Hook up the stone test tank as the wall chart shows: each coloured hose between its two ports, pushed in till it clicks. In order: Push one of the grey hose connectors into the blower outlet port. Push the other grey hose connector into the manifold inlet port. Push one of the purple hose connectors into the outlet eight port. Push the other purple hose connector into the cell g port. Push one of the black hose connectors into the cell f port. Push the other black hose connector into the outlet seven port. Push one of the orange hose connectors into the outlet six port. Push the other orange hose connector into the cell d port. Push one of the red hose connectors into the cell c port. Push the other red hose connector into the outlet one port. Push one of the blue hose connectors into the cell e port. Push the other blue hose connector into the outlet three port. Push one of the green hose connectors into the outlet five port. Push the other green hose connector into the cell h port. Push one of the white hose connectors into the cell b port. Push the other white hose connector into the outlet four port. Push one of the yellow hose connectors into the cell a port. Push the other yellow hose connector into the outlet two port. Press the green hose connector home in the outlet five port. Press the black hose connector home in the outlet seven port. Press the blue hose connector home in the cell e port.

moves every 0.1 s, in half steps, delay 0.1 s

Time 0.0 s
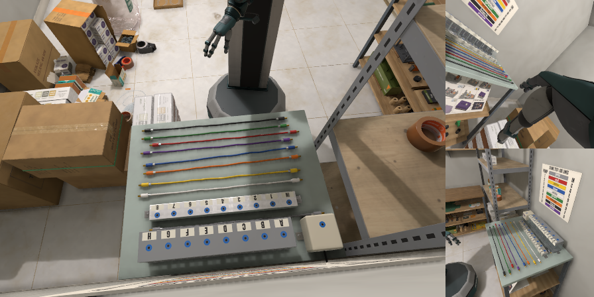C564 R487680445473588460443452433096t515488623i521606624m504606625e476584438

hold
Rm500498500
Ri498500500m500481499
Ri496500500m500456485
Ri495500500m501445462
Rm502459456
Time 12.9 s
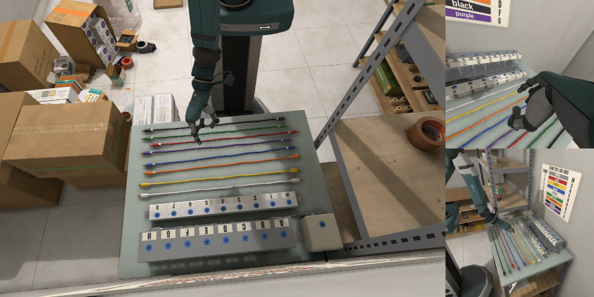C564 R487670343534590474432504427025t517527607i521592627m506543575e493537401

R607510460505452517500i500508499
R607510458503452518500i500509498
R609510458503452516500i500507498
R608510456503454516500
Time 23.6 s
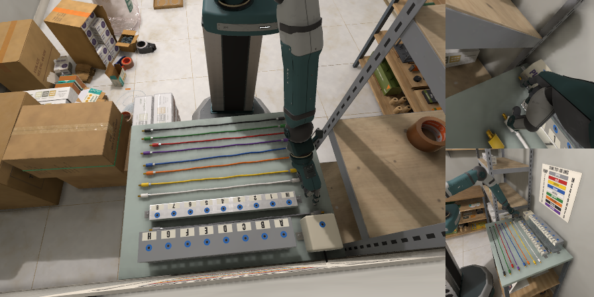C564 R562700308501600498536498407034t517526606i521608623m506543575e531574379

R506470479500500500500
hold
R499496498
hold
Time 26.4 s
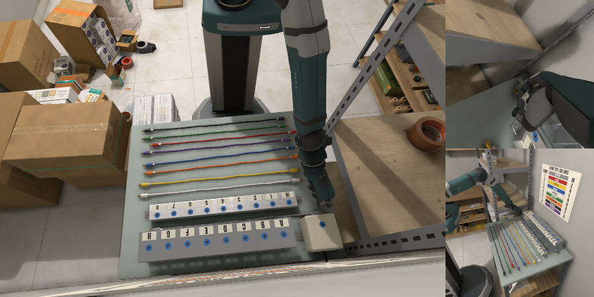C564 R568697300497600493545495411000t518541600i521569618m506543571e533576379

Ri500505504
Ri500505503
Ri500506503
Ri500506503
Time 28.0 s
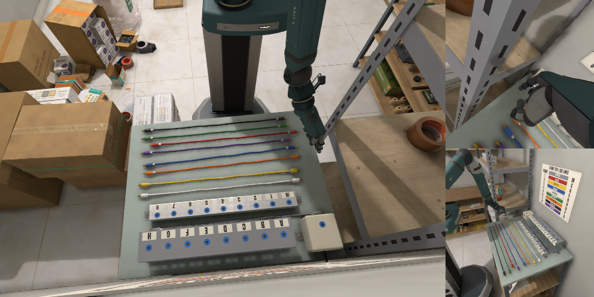C564 R567683349513599501534497406016t518541600i521599626m506543571e534548397

R522552498502498499500i500504499
R523556479i500502499
R518546476i500501500
R511524486
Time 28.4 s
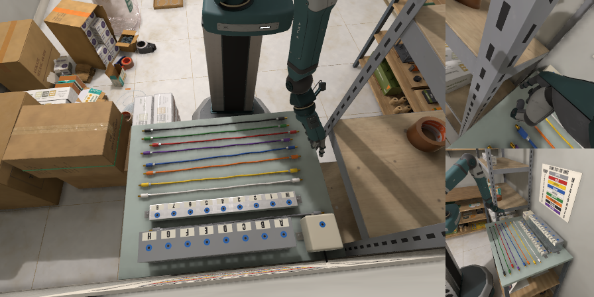C564 R572693348513599503535498406018t518541600i521605624m506543571e539556393

R503506495
hold
hold
hold
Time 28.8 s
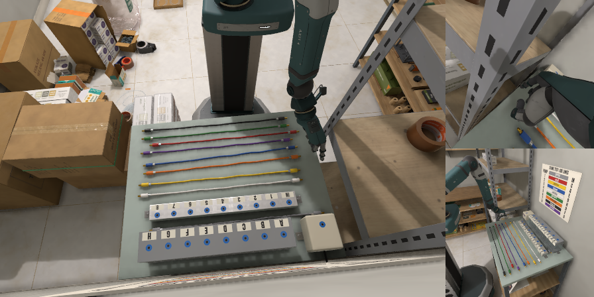C564 R572695347514599503535498406019t518541600i521606624m506543571e540559391

hold
R499516496
R500530494
R501532496
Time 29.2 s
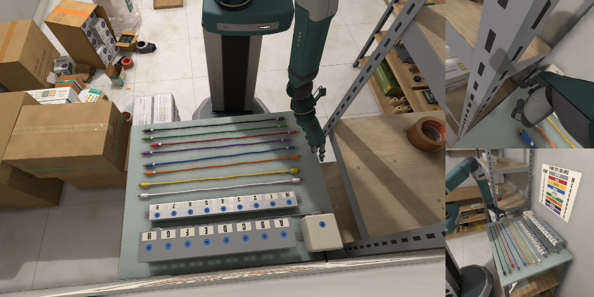C564 R572697346513599503535498406019t518541600i521606624m506543571e540560391

R499524496
R500516492500502500500
R501510481
R502506472500504500500
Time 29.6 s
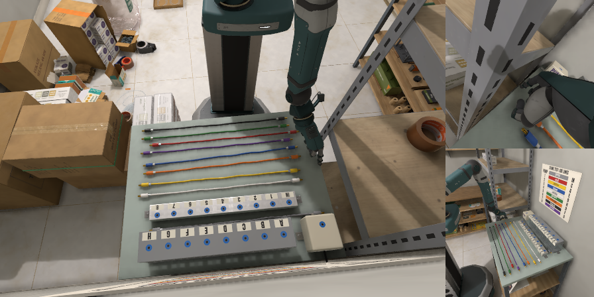C564 R573702345513599503534498406019t518541600i521606624m506543571e541565388

R503502468
R503500466500504500500
R502500464
R504500463500502500500
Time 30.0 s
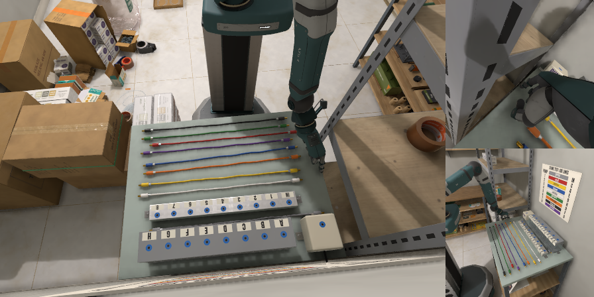C564 R573703338514599503532498405019t518541600i521606624m506543571e540567386

R504498463500502500500
R502498464500504500500
R502500464
R502500464
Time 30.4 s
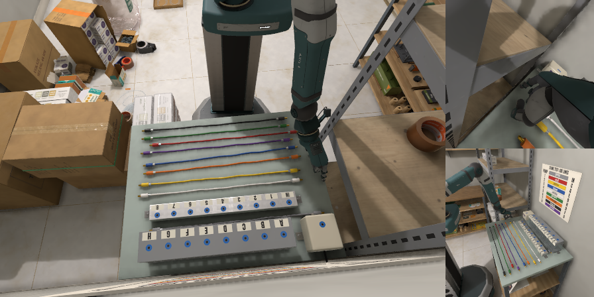C564 R574702330514599503530499405019t518541600i521606624m506543571e539569385

R502500464498502501500
R502498464498504499500
R504498463
R504500463500502500500
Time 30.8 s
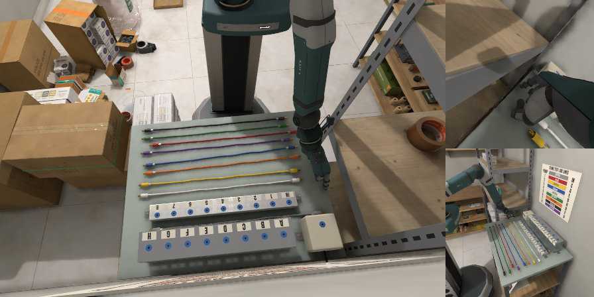C564 R575702321514599502528498404019t518541600i521606624m506543571e538573383

R503498466500502500500
R503490468500502500500
R504484470500502500500
R506474471
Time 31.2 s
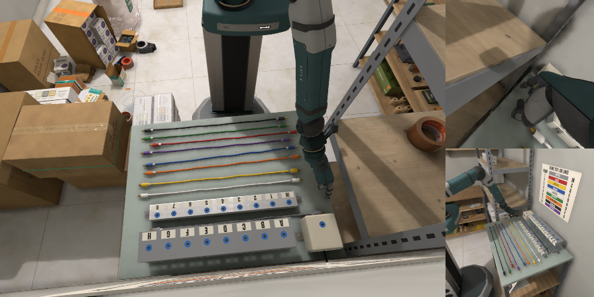C564 R576701314514599502527498404019t518541600i521606624m506543571e537574382

R507470475
R504478486
hold
R499498498
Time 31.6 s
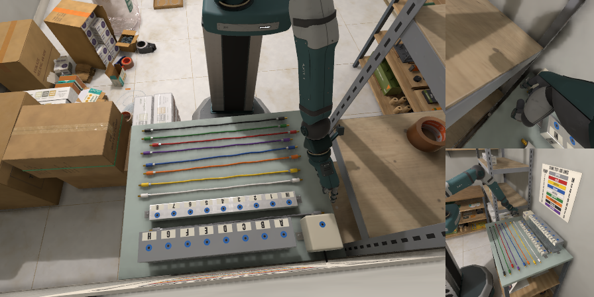C564 R577696311514599502527498404019t518541600i521606624m506543571e537573382

hold
hold
hold
R505502490497494505500t499486506i494488501m500500504
R513502480494486508500
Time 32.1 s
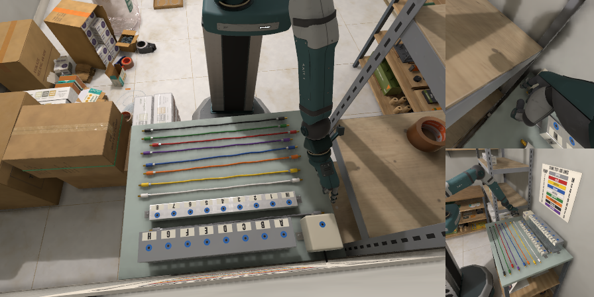C564 R577696311513599502527498404019t518541600i521606624m506543571e537574382

R517502474493482510500t499488505i496488500
R517500472493482510500i499488490
R515500473493484510500i500487486
R514500475493484510500t500498500i501489484
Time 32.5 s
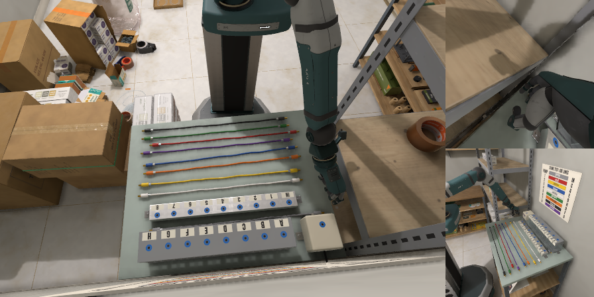C564 R580697306506600498538496407024t517527606i515588623m506543574e538577381

R511502486t499495500i501490491
Rt499492500i501490496
Ri501493499
Rt501505499i501496498m500500499
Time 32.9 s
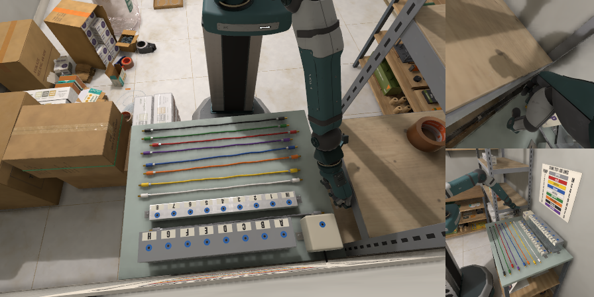C564 R582697302502600496544495411021t516522606i516573608m506543574e539579380

Rt501503500i501497500m500500499
Rm500501500
Rt500502501i500498501m500500501
Rt500503499i500496498m500499500
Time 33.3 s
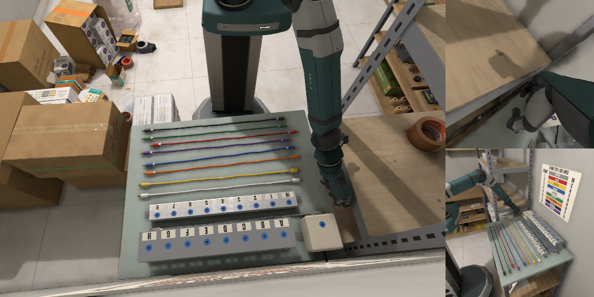C564 R582697302502600496544495410017t517524606i518568607m506544574e539579381

R496498499t500503500i499499500m500499500
R480498504506508498500t501505498i501495498m500500499
R464496511511518495500t500500501i500501501m500501500
R454494513512522492500
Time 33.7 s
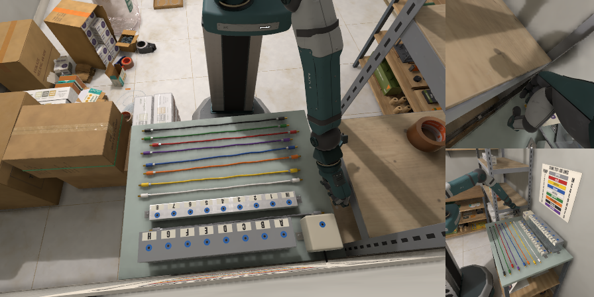C564 R580697303502600497542496409012t517527606i518565607m506543574e538579380

R452494514515524494500t500498501i499503501
R451494512515524494500
R451494510515524494500
R451494510515524494500
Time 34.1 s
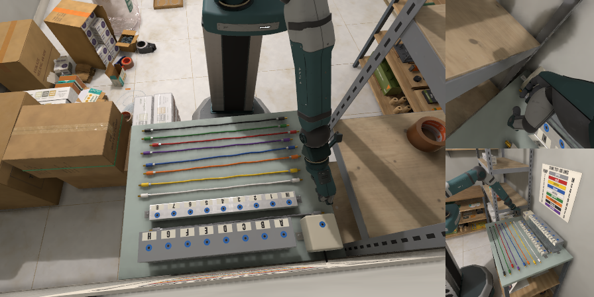C564 R570696306508599506526504404014t517527606i517567608m506544574e534574380

R453494510513524494500
R470496505510514497500
R489498499504506499500
hold
